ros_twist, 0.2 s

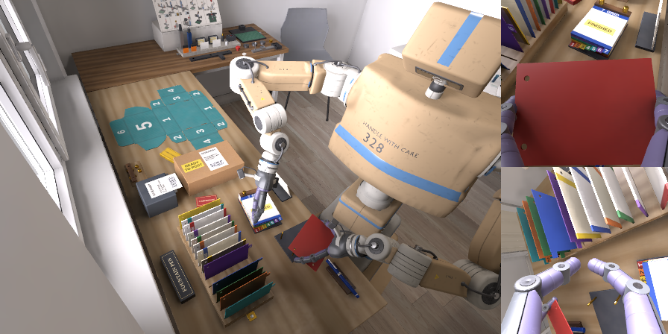R 452 -202 160, 52 26 -81, -54 -63 -56, 8, tips 0 -13 146, 0 12 146. L 359 -46 105, 7 -73 -68, -99 -15 6, 126, tips 0 80 142, 0 -80 142. Base. Camera 861 111 914, -52 -45 -72, -70 71 7

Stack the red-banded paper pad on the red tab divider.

right_twist: {linear: {x: -0.016, y: -0.140, z: -0.003}, angular: {x: -1.00, y: -0.13, z: 0.47}}
right_gripper: {position: 0.008}
right_thumb: {thumb_x: 0.000, thumb_y: 0.000, thumb_z: 0.000}
right_index: {index_x: 0.000, index_y: 0.000, index_z: 0.000}
left_twist: {linear: {x: -0.166, y: 0.015, z: -0.069}, angular: {x: 0.62, y: -0.18, z: -0.89}}
left_gripper: {position: 0.126}
left_thumb: {thumb_x: 0.000, thumb_y: 0.000, thumb_z: 0.000}
left_index: {index_x: 0.000, index_y: 0.000, index_z: 0.000}
cmd_vel: {linear: {x: 0.000, y: 0.000}, angular: {z: 0.00}}
